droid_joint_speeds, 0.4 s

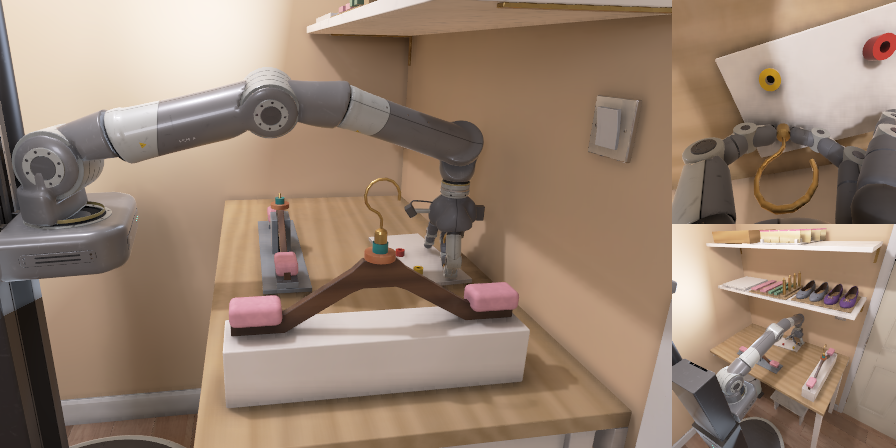R joints 13 69 21 42 -43 84 -94, 816 -62 15, 1 3 -100, 33 94 3, 14, tips 0 -21 158, 30 123 158, 0 17 160, -30 124 158. Torso joints 709. Base. Camera 292 -1016 470, 26 91 -32, 96 -26 2

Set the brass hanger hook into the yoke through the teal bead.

[0.00, -0.05, 0.00, 0.02, 0.00, 0.04, -0.01, 1.00, 0.000, 0.018, -0.007, 0.000, -0.032, 0.029, 0.000, -0.025, -0.015, 0.000, -0.030, 0.025, 0.000, 0.000, 0.000, 0.000]
